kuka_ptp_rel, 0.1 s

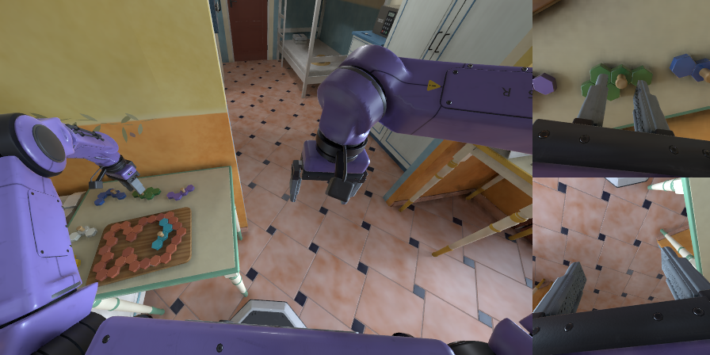R joints 146 38 70 118 102 105 -142, 346 -93 313, 0 0 -100, 0 100 0, 94. L joints 127 24 -23 72 22 -59 -35, 519 540 57, 0 1 -100, 25 97 1, 34. Torso joints 705. Base. Camera 127 4 617, 65 4 -76, 6 -100 0

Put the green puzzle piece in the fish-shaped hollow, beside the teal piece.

R: PTP_REL {A1 0.02, A2 0.06, A3 0.00, A4 0.06, A5 0.00, A6 0.00, A7 0.01}
L: PTP_REL {A1 -0.94, A2 0.22, A3 0.41, A4 -0.34, A5 -0.08, A6 0.66, A7 -0.22}
L: GRIP(22.6)
